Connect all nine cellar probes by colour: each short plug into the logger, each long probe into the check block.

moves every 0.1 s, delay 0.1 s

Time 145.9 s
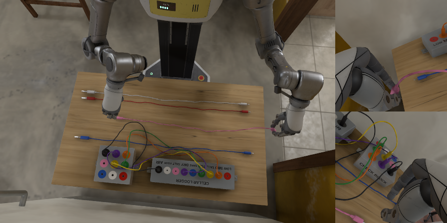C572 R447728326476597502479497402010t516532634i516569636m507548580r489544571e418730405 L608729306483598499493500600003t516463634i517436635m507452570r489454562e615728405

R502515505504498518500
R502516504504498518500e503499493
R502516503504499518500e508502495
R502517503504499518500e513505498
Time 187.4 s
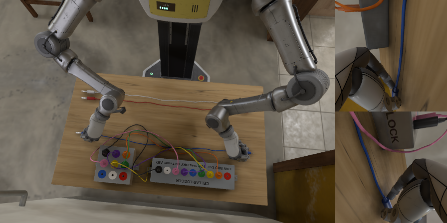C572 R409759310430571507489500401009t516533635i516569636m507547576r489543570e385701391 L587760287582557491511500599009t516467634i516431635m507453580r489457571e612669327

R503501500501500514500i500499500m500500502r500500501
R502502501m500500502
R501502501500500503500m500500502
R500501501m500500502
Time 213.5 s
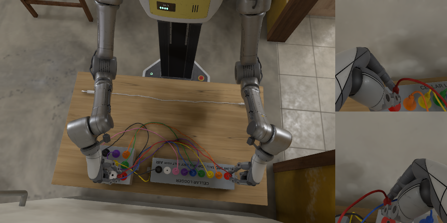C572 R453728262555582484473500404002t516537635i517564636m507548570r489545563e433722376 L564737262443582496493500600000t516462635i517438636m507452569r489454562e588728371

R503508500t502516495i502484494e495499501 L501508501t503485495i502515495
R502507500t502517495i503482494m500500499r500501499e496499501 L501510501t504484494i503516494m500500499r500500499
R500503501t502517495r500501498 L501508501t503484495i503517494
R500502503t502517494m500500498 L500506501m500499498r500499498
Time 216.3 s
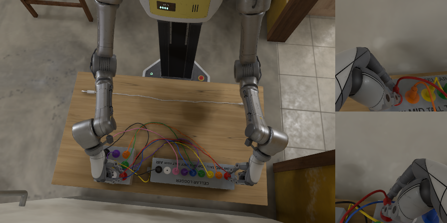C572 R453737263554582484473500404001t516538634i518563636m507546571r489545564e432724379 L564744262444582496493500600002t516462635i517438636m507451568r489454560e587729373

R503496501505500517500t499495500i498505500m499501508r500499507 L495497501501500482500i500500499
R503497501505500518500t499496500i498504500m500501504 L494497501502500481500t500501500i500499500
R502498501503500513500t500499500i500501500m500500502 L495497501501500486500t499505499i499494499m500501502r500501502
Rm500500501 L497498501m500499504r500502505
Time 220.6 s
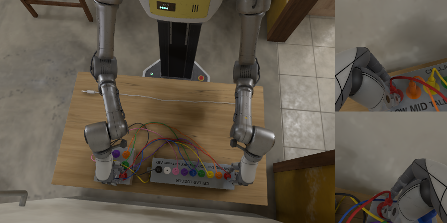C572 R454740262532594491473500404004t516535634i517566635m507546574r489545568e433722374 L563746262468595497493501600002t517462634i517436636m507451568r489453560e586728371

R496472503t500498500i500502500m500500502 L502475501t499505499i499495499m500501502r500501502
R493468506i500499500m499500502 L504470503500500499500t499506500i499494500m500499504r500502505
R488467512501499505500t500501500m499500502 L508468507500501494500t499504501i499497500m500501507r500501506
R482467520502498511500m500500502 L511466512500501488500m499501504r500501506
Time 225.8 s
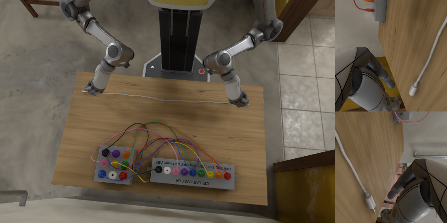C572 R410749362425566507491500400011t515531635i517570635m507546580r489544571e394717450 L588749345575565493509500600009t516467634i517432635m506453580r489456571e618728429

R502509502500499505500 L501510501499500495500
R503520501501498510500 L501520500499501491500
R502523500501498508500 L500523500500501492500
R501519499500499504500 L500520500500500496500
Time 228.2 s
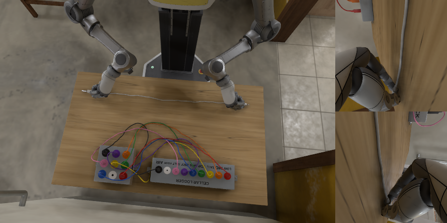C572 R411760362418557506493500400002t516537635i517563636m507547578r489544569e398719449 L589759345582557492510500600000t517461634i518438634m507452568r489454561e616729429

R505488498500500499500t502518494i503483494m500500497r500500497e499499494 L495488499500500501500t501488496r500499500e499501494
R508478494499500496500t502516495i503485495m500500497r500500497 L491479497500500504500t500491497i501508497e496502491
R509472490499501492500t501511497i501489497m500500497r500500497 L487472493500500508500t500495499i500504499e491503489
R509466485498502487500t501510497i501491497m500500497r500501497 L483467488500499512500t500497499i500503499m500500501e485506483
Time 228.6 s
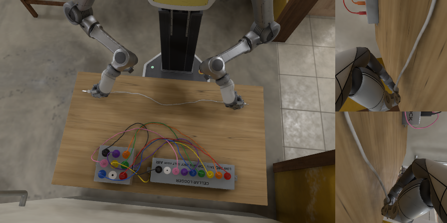C572 R413754360421561505493499400001t516538635i518563636m507547574r489544565e397719447 L586754344579561492510500600000t517461634i518438634m507451567r489453560e615729427

R510462478497502485500t501511497i501489496m500500497 L480464482500498515500t500495499i500505499r500501501e478508478
R510461472497502483500t501511498m500500497r500501498 L476463476500498517500t500493498i501506498e462513478
R510461469497502482500t502512497i502488496m500501497r500501498 L475463472500498518500t500494498i501505498e456512473
R509462467497501482500t501511497i501491497r500501499 L474465470499498518500t500493498i501506498r500499499
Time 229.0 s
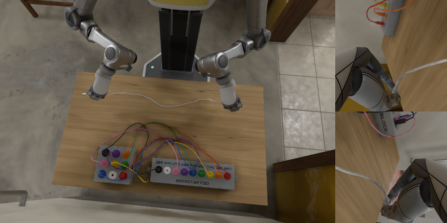C572 R418739350437577505489498401002t516537635i517563636m507547571r489545562e399720439 L576739335564577494507502600001t517462634i517438635m507451568r489454561e605733419

R509463466496501482500t501511497m500501500 L474466469499499519500t500496499i500503499
R509465465496502482500t501511497r500500501 L473469468499499519500t500496499m500501501r500500501e467497457
R508467464496502482500t501510497 L472472468499499518500t500496499i501505499e473493455
R508468462497502482500 L471474467500498518500t500496499m500500502e472490458
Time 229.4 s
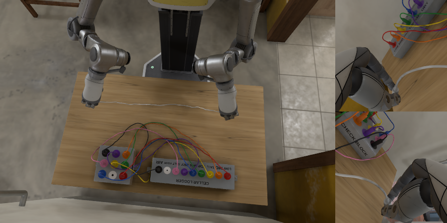C572 R422725334460592502486496401003t516537635i517563636m507548570r489546562e403721424 L563727322540591495504503600001t517462634i517437635m507452569r489454561e589734403

R508470461497502482500 L471476466500498519500t500495499m500500501e468489463
R509471460496502482500t501511497i502489497 L469478466499499519500t500495498e475488466
R509474460496502482500t501512496i502488496m500500499 L468481467499499519500t500493498i500506498e493485465
R510476459496502483500t501514496i502486496r500500499 L467484467499498519500t501492497i501508497m500500499r500500499e507482465
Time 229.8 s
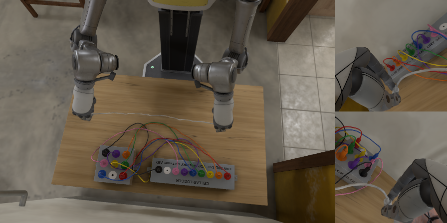C572 R426713317486599499482496402003t516537635i517563636m507548570r489546562e408719406 L548718307515599497501503600001t517462634i518438635m507452570r489454562e576730387

R511478458496502482500t501515495i502485495m500500498 L467486467499498519500t500490497i501509496m500499498e512481467
R512481457496502482500t502517495i503484495r500501498 L467490467499498519500t501489497i502510496e514481471
R512485457496502482500t502518494i503482494 L466492467499498520500t501488496i502511496r500500499e512483475
R512489456496502482500t502518494 L464496468499499520500t501488496e502487482
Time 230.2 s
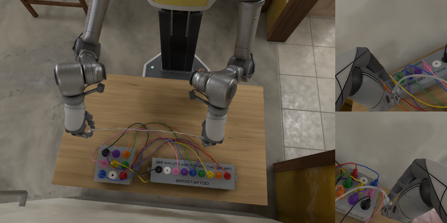C572 R432705298512599495478497402002t516537635i517563636m507548568r489546561e415715391 L532713293488599497498502600000t517461634i518438634m507451568r489454561e579722373

R512493455496502482500t502518494 L464499468499499520500t501488496e498489485
R512499455496502483500t502518494 L464503468499498520500t501488496e494492489
R513506456495503482500t502518494 L464509469499498520500t501488496e497493491
R512517459495503482500t502518494 L466517471498498519500t501489496e501495494
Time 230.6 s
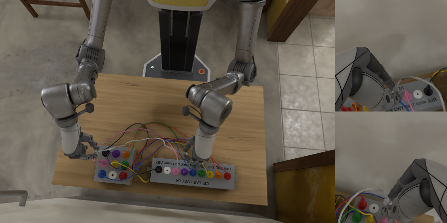C572 R438703278538592490476499403002t516537635i517563636m507548568r489547560e423711380 L515712279461592498495500600000t517461634i518438634m507451568r489454560e578716365

R510527465496503484500t502518494 L471526475498498518500t501489496e501499499
R508534476497502490500t502518494 L479533483499498512500t501489496e496504504
R504536487498501496500t502518494 L487536490t501489497e498503503
R502535495499501499500t502518494 L493535496t501489497e505501502
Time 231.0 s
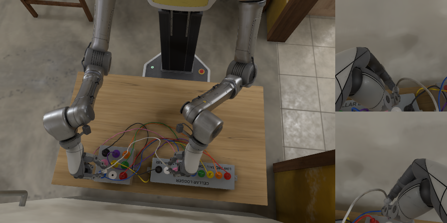C572 R442714265555582485474500404002t516537635i517563636m507548568r489547560e430711376 L503723269443582497493499600000t517461633i518438634m507451568r489454560e578715364

R501531499t502518494 L499531499t501489497e506502503
R501525501t502516495i503485494 L502526500t501488496
R500519501t501511497i502489496 L502520501t500490497i501510497
R500510501t501510498i501491497m500500501r500500501 L501511501t500495498i500505498
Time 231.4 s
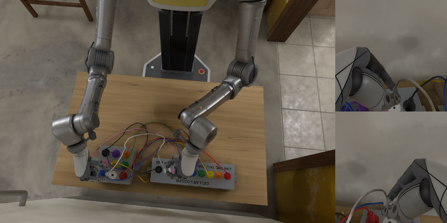C572 R443726263555582485473500404002t516537635i517563636m507548568r489547560e432714379 L501735268443582496493500600000t517461634i518438634m507451568r489454560e579716365

Rt501510497r500499502 Lt500496499i500504499m500501501
Rt501510497m500500502 Lt500496499r500500501
Rt501510497 Lt500495499m500501502
Lt500495499r500500502
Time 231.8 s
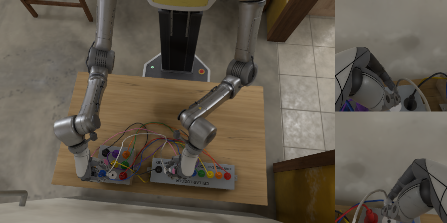C572 R442728263555582484473500404003t516537635i517563636m507548570r489546562e432714379 L501737268443582496493500600001t517462634i517438635m507452569r489454561e579717366

hold
L501499502
hold
L501499501500500501500
L501499501
Lt500495498i501506498
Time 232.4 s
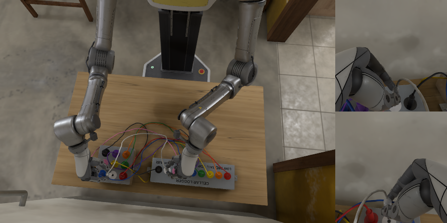C572 R442728263555582484473500404003t516537635i517563636m507548570r489546562e432714380 L501737268443582496493500600000t517462634i517437635m507452570r489454562e579717367

hold
R501501501t501514496i502486495 L501502501t500491497i501510497
R500507502t502517495i503482494m500500499 L501506501t501487496i502512496m500499500r500500499
R500508502t502518495r500500499 L501509501t501487496i502512496m500499499
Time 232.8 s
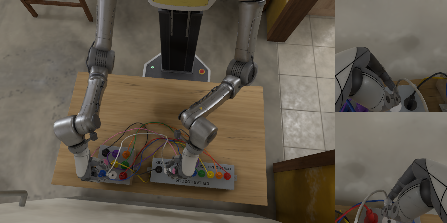C572 R442728263555582484473500404002t516537635i517563636m507548570r489546562e432714380 L502737268443582496493500600000t517462634i517438635m507452570r489454562e579718367

R501504501t502518494i503483494m500500498 L501508501t501487496m500499498r500500498
R501501501t502519494r499501499 L500507501t500487496
R501503501t502519494i503482494 L500506501t500487496i502512495
R501505501t502518494 L501504501t501487496i502512496
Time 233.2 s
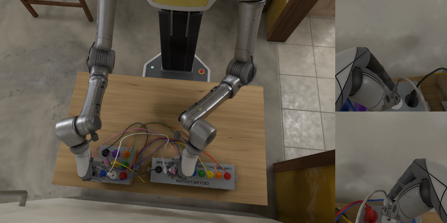C572 R442731264555582484473500404002t516538635i517563636m507548568r489546561e432715380 L502741268443582496493500600000t517461634i517439635m507451568r489454561e578718368

R501505501t502518494r500500499 L501504502t501487496
R500504501t502519494 Lt501485495i502513495
R500503501t502519494 L500501501t502482494i503517494
R500502501t502519494 L500499500t502479492i504520492
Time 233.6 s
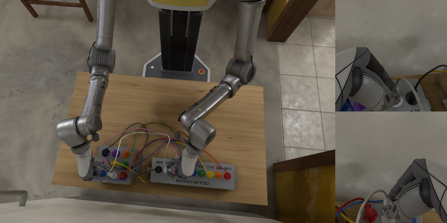C572 R442733264555582484473500404002t516538635i517563637m507548568r489547560e433716381 L502743268443582496493500600000t517461634i517438635m507451567r489454560e578719368

Rt502519494 Lt502476490i504522490
R501499501t502519494 Lt503473489i504526488
Rt502519494 Lt503471487i502529486
Rt502519494 L500500501t503471487
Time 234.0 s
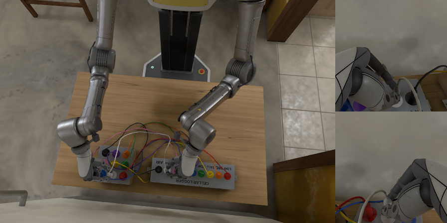C572 R442734264555582484473500404002t516538635i517563637m507548568r489547560e433716381 L502743268443582496493500600000t517459634i520439635m507451567r489454560e578719368

Rt502519494 Lt503471487
R500502501t502519494 L500502501t503470487
R500506501t502519494 L501504501t503470487
R500509501t502519494 L501506502t503470486i505529485
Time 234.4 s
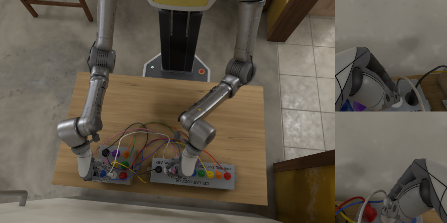C572 R442734264555582484473500404002t516538635i517563637m507548568r489547560e433716381 L502743268443582496493500600000t517459634i518439635m507451567r489454560e578719368

R500510502t502519494i503481493 L501508502t503470486
R500510502t503523492i504478491 Lt503470486
Rt503526490i505475489 Lt504470486
Rt503529489i505472488 Lt504470486
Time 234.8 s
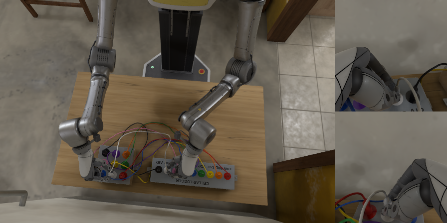C572 R442737264555582484473499404002t516538635i517563636m507548568r489547560e433716382 L502744268442582495492501600000t517459634i518439635m507451566r489454560e578719369

R500504501t504532487i506469486 Lt504470486
Rt504534485i506468484 Lt504470486
R500502501t503529488i505473487m500500502r500499502 L499502500t503475489i504525488m500500502r500500501
R500498501t501513495i502487495m500500504r500499505 L499499500t501489496i501511495m500501508r500501505
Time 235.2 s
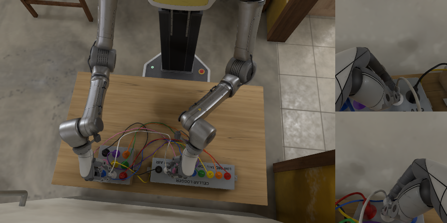C572 R442737264555582484473499404001t516538635i517562636m507548568r489547560e433716381 L502744268442582495492501600000t517459634i518439635m507451566r489454560e578719369

R501496500502500505500t499499498i499502498m500500507r501496508 L498497500501501494500t499503500i499498500m500503509r500500507
R502496500503500512500t499495499i499505499m500499510r501498508 L497497501501501487500t499506500i499495500m499501509r501502509
R503496500504500517500t499495499i499506499m499499509r500499506 L495499501502500483500t499506500i499495500m499500508e492484480
R505497500505500518500i499505500m499499507 L495501501502500481500m499499507e494479475
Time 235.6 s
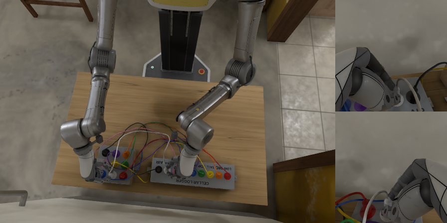C572 R442736263548587486473500404005t516535634i517565635m507548575r489543568e433715380 L502743268450586496493501600001t516462634i517436635m507455572r489455568e577718366

R504499500504500513500t500499500i500502500 L497501500502500486500t500501500m500499507e497482480
R502499500502500506500m500500501r500500501 L500500500501500494500m500499507
Ri500499500m500500499 L501500501i500501500m500498507
Lm499497506
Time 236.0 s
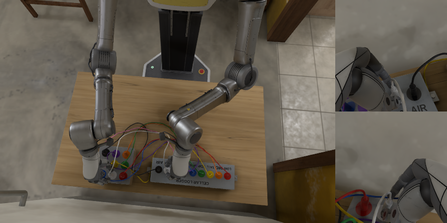C572 R443736263531595491473500404009t516532634i517569635m506547582r489543571e434713377 L501744268467594497493500600006t516466634i516432635m507454579r490456571e575712360

hold
hold
R501500501 Lm500498502
L501500500500500500500
